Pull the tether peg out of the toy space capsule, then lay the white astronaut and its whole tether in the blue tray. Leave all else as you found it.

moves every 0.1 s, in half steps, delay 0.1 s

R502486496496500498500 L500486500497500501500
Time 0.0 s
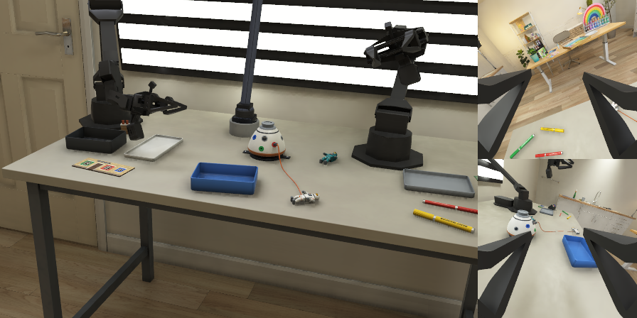C521 R465605607596509472476472407066 L590553554462509408416540538066

L497486505496502500500
L493486514493506497500
L483492527490512489500
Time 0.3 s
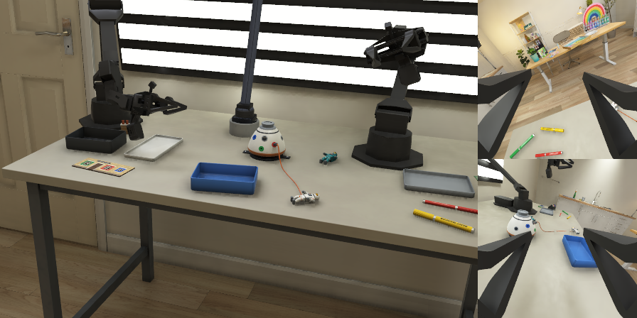C521 R465605607596509472476472407066 L590553554462509408416540538066

L470508535491520482496
L457524539492528474500
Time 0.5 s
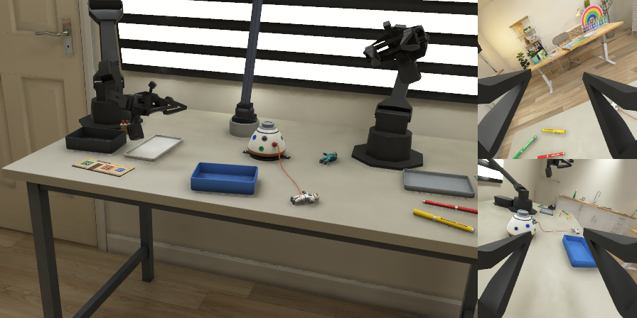C521 R465605607596509472476472407066 L589553556460508409419544539065

L451534543492532470497
L447538546493534468500
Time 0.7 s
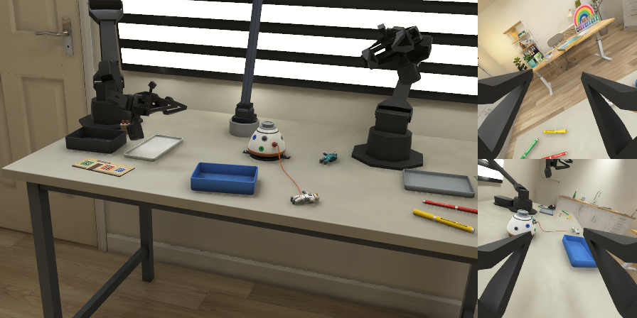C521 R465605607596509472476472407066 L586555558456509411424549543062

L446542548494534466500
L445548545497534465500
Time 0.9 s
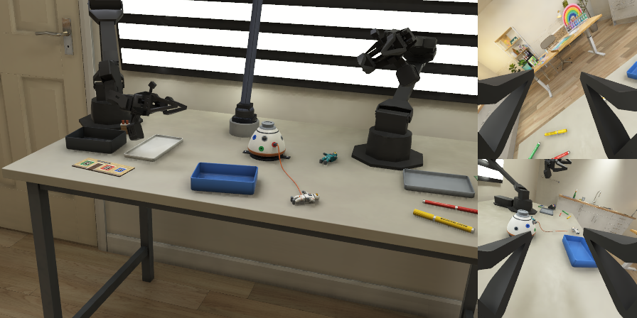C521 R465605607596509472476472407066 L582558561449512415433557548059

L443554541498534463496
L443556540498534463500
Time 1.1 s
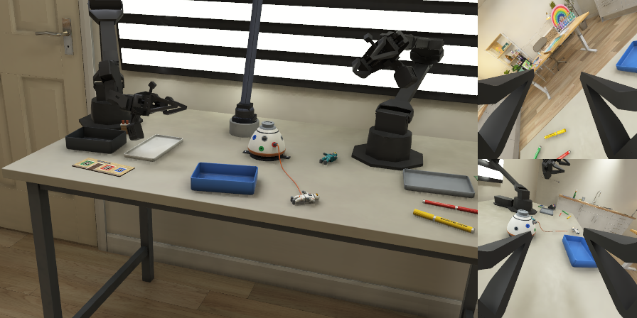C521 R465605607596509472476472407066 L577563566441518421446564554056

L444554538498534463500
L445552540496534463500
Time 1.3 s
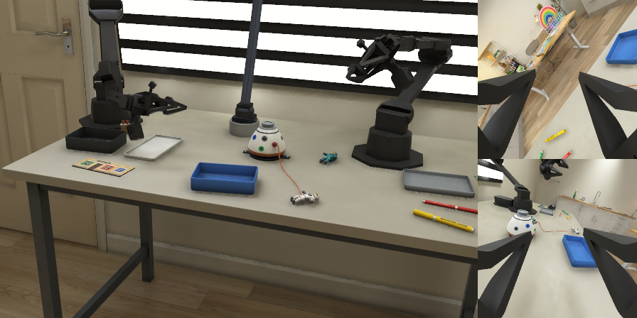C521 R465605607596509472476472407066 L573567569436524427458569559055

L449550542494534462496
L448550544494534462500
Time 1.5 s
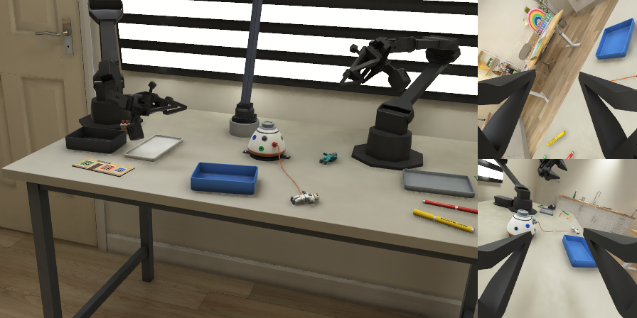C521 R465605607596509472476472407066 L570571571433528431467572561055

L451552543493534463500
L451546543492536465500
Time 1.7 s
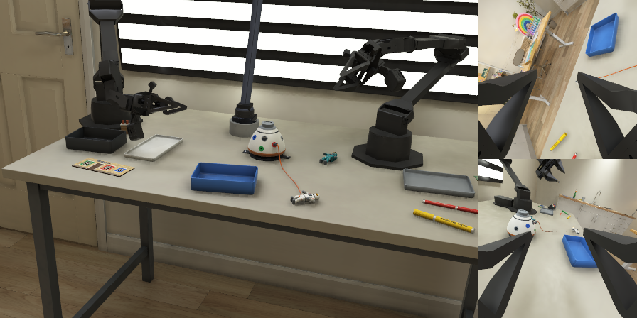C521 R465605607596509472476472407066 L565576575430536438485577563051

L452538541490536466497
L450536540488536465500
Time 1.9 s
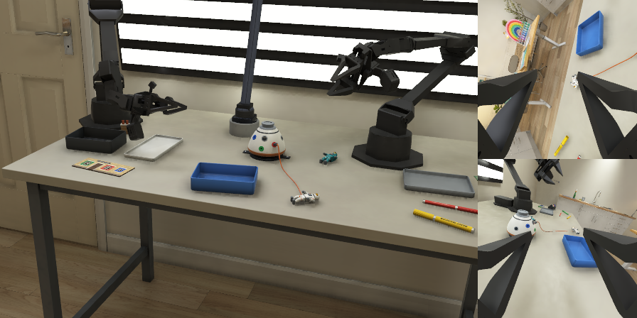C521 R465605607596509472476472407066 L561580579428542445498579562048

L449536542490536466500
L447534541490536466500
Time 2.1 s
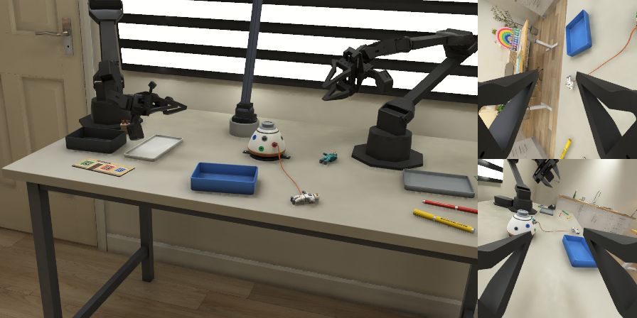C521 R465605607596509472476472407066 L557585582428549451512579560048

L448536539491536467500
L450538540491534467500
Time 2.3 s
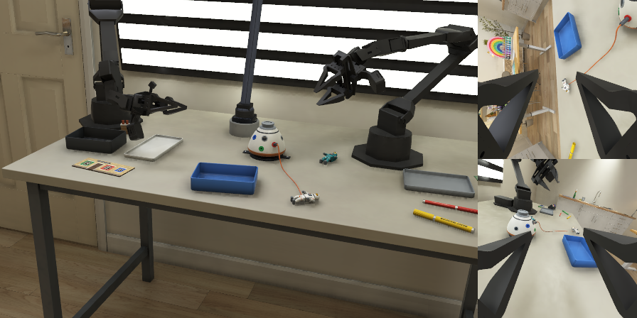C521 R465605607596509472476472407066 L555588585428554455523579557048

L449538542493534468497
L449540542493534468497
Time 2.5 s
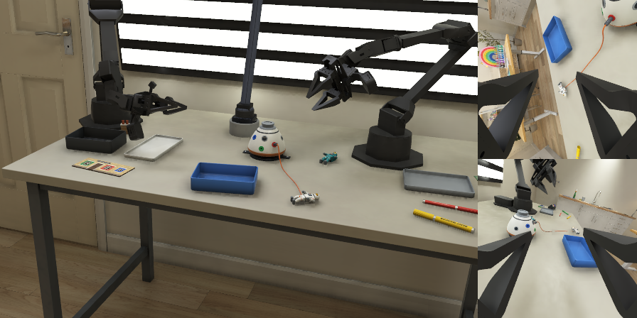C521 R465605607596509472476472407066 L550594589431562462539576552047

L450540540493536468500
L450542540493536468500
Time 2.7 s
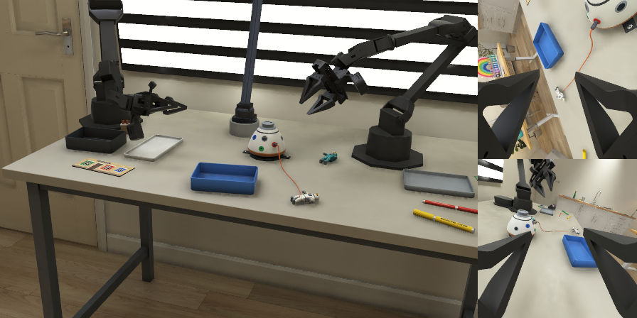C521 R465605607596509472476472407066 L548597591434567466548573548045

L448542539495534469500
L447544541495534469500
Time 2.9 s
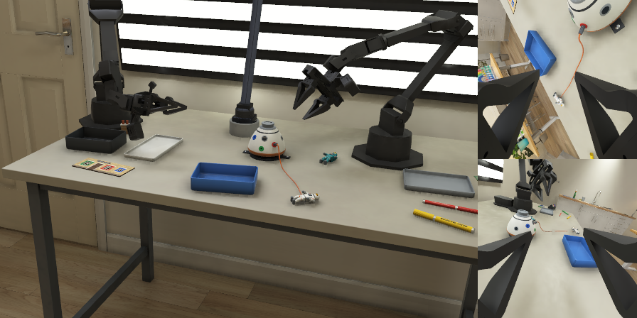C521 R465605607596509472476472407066 L545602594438573471560568542045

L446544539493534468500
L451544534493534468500
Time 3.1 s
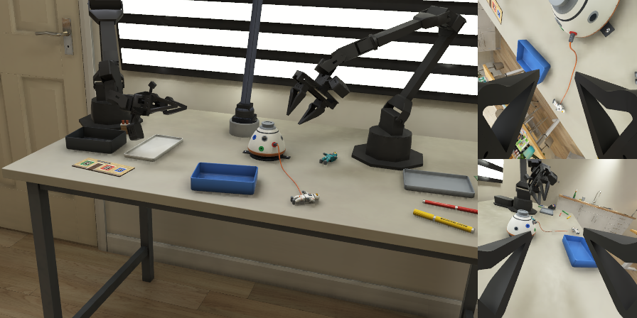C521 R465605607596509472476472407066 L541608598444580477572560533045

L455544525494532471500
L463536513496526476500
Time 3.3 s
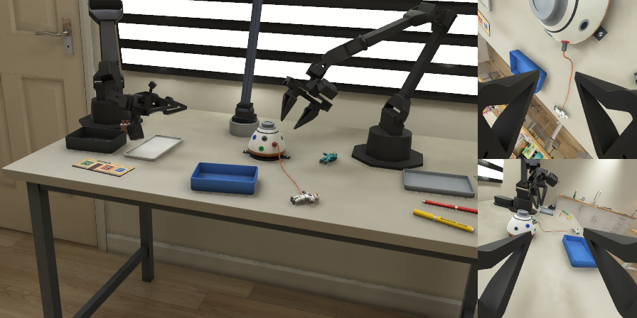C521 R465605607596509472476472407066 L538611600449584479579555527045

L469524501499518484500
L478510496499512493500
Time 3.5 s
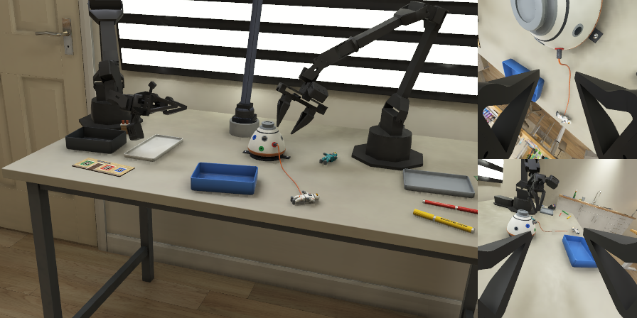C521 R465605607596509472476472407066 L536617602456588483587547518045

hold
L486492493499500502500
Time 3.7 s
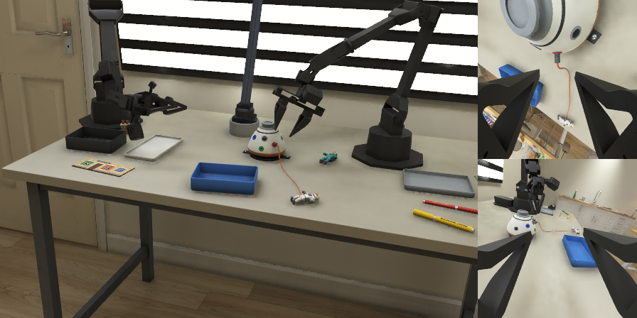C521 R465605607596509472476472407066 L535619602459590484589544515045

hold
hold
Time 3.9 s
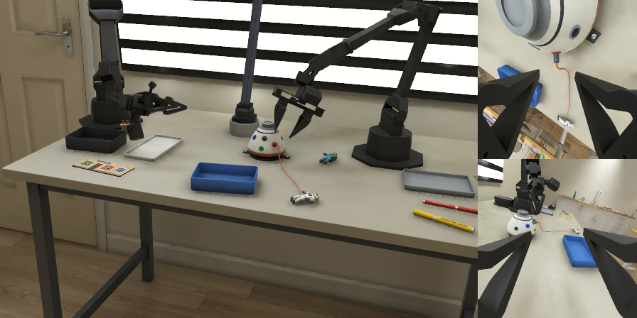C521 R465605607596509472476472407066 L535619602459590484589543515045

L487486496500500504497
L483490499499498506500
